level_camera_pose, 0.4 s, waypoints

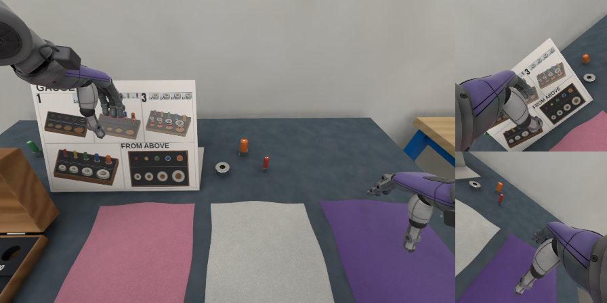R 320 364 222, 0 100 0, 0 0 100, 96, tips 15 -12 123, 21 106 124, 4 106 125, -13 107 122. L -248 238 366, 0 100 0, -8 0 -100, 57, tips 15 -11 124, 21 -83 126, 4 -83 125, -12 -83 122. Base. Head 0 41. Camera 1297, 0 66 75, 100 0 0
R580591305500600500500500600096t500500500i500500500m500500500r500500500 L438559341500600500492500400057t500500500i500500500m500500500r500500500 B500500500 E500500

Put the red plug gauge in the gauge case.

L459564338500600500485500401046t500494500i500505500m500505500r500505500
